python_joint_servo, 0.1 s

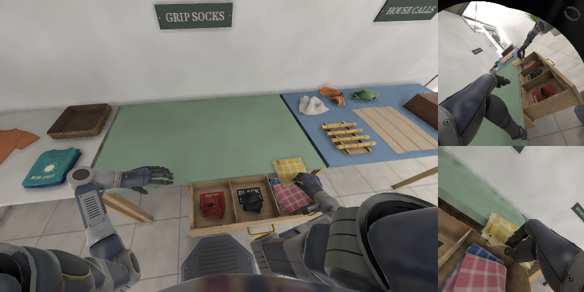R joints -50 8 128 84 62 -74 -95, 372 -434 802, 49 0 -87, 87 0 49, 0, tips 15 37 125, 21 52 126, 4 52 126, -12 47 122, -28 49 110. L joints 57 15 -28 91 73 -115 -86, 370 209 918, 6 -42 -91, -11 90 -42, 96, tips 15 18 120, 21 -108 123, 4 -112 122, -12 -113 118, -28 -110 98. Torso joints 637. Base. Camera 107 -9 1492, 61 -7 -79, -12 -99 0
right.servo_j([-0.881, 0.141, 2.234, 1.471, 1.086, -1.283, -1.653])
right.gripper.move(0.000)
right.move_thumb(0.015, 0.037, 0.125)
right.move_index(0.021, 0.052, 0.126)
right.move_middle(0.004, 0.052, 0.126)
right.move_ring(-0.012, 0.047, 0.122)
right.move_little(-0.028, 0.049, 0.110)
left.servo_j([1.003, 0.267, -0.495, 1.591, 1.271, -2.004, -1.509])
left.gripper.move(0.096)
left.move_thumb(0.015, 0.018, 0.120)
left.move_index(0.021, -0.108, 0.123)
left.move_middle(0.004, -0.112, 0.122)
left.move_ring(-0.012, -0.113, 0.118)
left.move_little(-0.028, -0.110, 0.098)
torso.move(0.637)
base.move(0.000, 0.000, 0.000)

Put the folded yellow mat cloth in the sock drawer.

right.servo_j([-0.843, 0.151, 2.210, 1.500, 0.995, -1.304, -1.614])
right.move_thumb(0.020, 0.074, 0.107)
right.move_index(0.019, 0.030, 0.116)
right.move_middle(0.005, 0.041, 0.120)
right.move_ring(-0.012, 0.048, 0.122)
left.servo_j([1.002, 0.268, -0.494, 1.592, 1.272, -2.004, -1.507])
left.move_thumb(0.015, 0.019, 0.119)
left.move_index(0.021, -0.112, 0.120)
left.move_ring(-0.012, -0.113, 0.119)
